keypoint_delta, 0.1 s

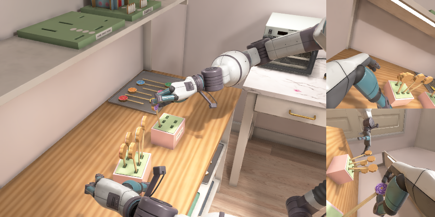R -15 584 963, -87 50 2, -33 -54 -77, 24, tips 24 26 133, 25 90 135, 8 52 83. L -92 624 603, 11 57 81, 99 0 -13, 119, tips 21 14 152, 30 -130 154, 6 -130 154. Base. Camera 786, 2 53 85, 100 -3 0

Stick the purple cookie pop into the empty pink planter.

R501505502495491488505508511t501505499i501495499m500500501 Lt500500500i500500500m500500500 B500500500
